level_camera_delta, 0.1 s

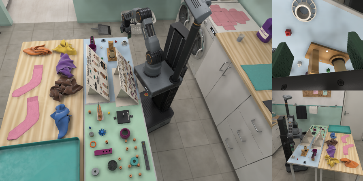R -16 1189 1474, 0 100 1, 67 1 -75, 92. Base. Camera 1347, 6 83 56, 100 -7 0

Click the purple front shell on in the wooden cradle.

R436501479500477500500 B500500500
